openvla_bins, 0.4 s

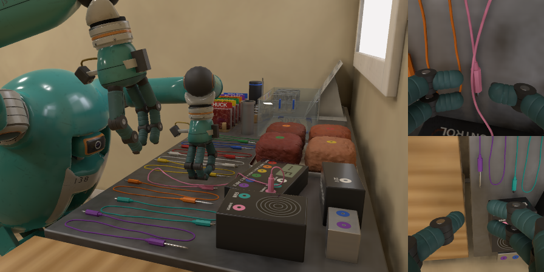R -99 5 536, 23 94 24, 31 -31 90, 22, tips 0 -20 146, 12 19 147, -12 19 147. L 1 102 834, 6 98 18, 41 -19 89, 22, tips 0 20 130, 12 -19 130, -12 -19 131. Base. Camera 346, -1 -97 -26

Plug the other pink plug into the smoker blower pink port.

128 128 128 128 128 128 44 128 128 128 128 128 128 128 128 128 108 125 134 128 118 125 45 128 128 128 128 128 128 128 128 128 128 128 128
